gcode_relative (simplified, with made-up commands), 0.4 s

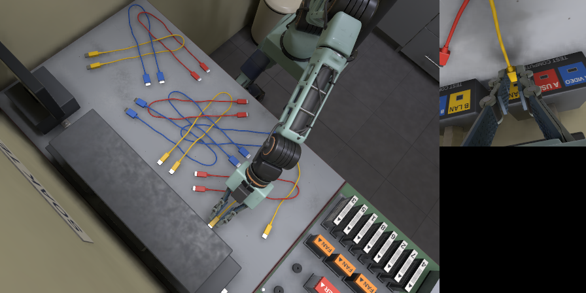R 700 226 875, 59 0 -81, -1 100 0, 13. Base. Camera 851 229 1786, -31 -15 -94, -69 71 12

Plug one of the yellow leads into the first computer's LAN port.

G91 G1 X11.4 Y-0.2 Z0.1 A0.0 B0.0 C0.0 S0.3
